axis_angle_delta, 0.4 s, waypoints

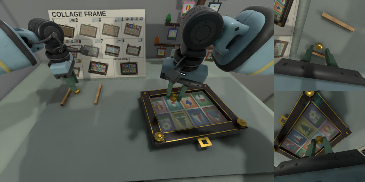R 493 -164 98, 0 1 -100, 51 86 1, 25. L 643 219 58, 0 0 -100, -99 -12 0, 39. Base. Camera 252 -9 373, 71 -8 -70, -11 -99 0

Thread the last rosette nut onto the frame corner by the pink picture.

right position: 4.8 -10.5 0.0; rotation: -0.02 -0.02 1.00 32.5; gripper: 2.0
left position: 0.0 0.0 0.0
base: 0.0 0.0 0.0
